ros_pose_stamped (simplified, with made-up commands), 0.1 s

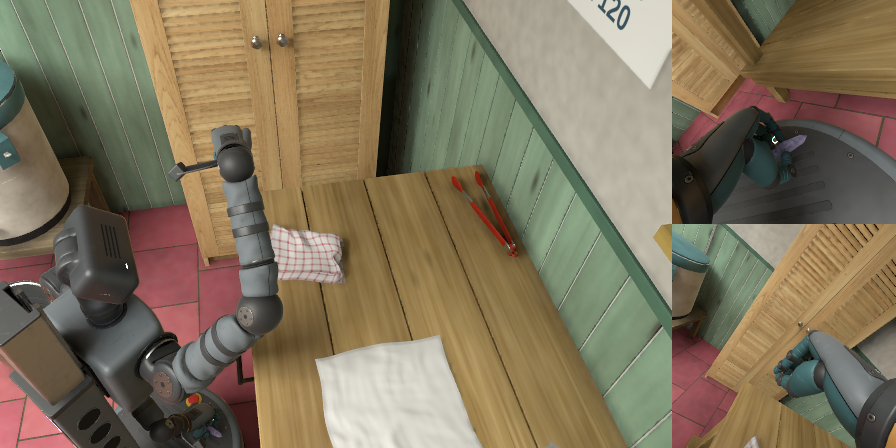R 400 -31 1080, 24 30 -92, 57 72 39, 0, tips 14 40 123, 21 49 125, 4 49 125, -13 51 122, -27 53 110. L 126 -76 249, 3 -12 -99, -99 -14 -2, 8, tips 18 -30 106, 18 -61 107, 7 -43 68, -10 -41 61, -21 -40 55. Camera -163 -738 1879, 53 39 -75, 60 -80 0
right_pose: {position: {x: 0.3997, y: -0.0311, z: 1.0803}, orientation: {x: 0.324, y: 0.925, z: 0.188, w: 0.066}}
right_gripper: {position: 0.0000}
right_thumb: {thumb_x: 0.0137, thumb_y: 0.0397, thumb_z: 0.1233}
right_index: {index_x: 0.0214, index_y: 0.0487, index_z: 0.1251}
right_middle: {middle_x: 0.0037, middle_y: 0.0494, middle_z: 0.1249}
right_ring: {ring_x: -0.0128, ring_y: 0.0505, ring_z: 0.1220}
right_little: {little_x: -0.0272, little_y: 0.0528, little_z: 0.1096}
left_pose: {position: {x: 0.1257, y: -0.0758, z: 0.2486}, orientation: {x: 0.753, y: -0.655, z: 0.051, w: 0.033}}
left_gripper: {position: 0.0077}
left_thumb: {thumb_x: 0.0177, thumb_y: -0.0296, thumb_z: 0.1063}
left_index: {index_x: 0.0180, index_y: -0.0612, index_z: 0.1075}
left_middle: {middle_x: 0.0066, middle_y: -0.0435, middle_z: 0.0684}
left_ring: {ring_x: -0.0096, ring_y: -0.0408, ring_z: 0.0607}
left_little: {little_x: -0.0213, little_y: -0.0403, little_z: 0.0551}

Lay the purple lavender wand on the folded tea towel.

right_pose: {position: {x: 0.3997, y: -0.0311, z: 1.0803}, orientation: {x: 0.323, y: 0.925, z: 0.187, w: 0.066}}
right_thumb: {thumb_x: 0.0146, thumb_y: 0.0436, thumb_z: 0.1221}
right_index: {index_x: 0.0220, index_y: 0.0500, index_z: 0.1251}
right_middle: {middle_x: 0.0038, middle_y: 0.0499, middle_z: 0.1247}
right_little: {little_x: -0.0271, little_y: 0.0527, little_z: 0.1096}
left_pose: {position: {x: 0.1260, y: -0.0760, z: 0.2544}, orientation: {x: 0.753, y: -0.655, z: 0.052, w: 0.033}}
left_gripper: {position: 0.0057}
left_thumb: {thumb_x: 0.0180, thumb_y: -0.0297, thumb_z: 0.1065}
left_index: {index_x: 0.0180, index_y: -0.0585, index_z: 0.1064}
left_middle: {middle_x: 0.0065, middle_y: -0.0435, middle_z: 0.0687}
left_ring: {ring_x: -0.0097, ring_y: -0.0410, ring_z: 0.0604}
left_little: {little_x: -0.0208, little_y: -0.0395, little_z: 0.0556}
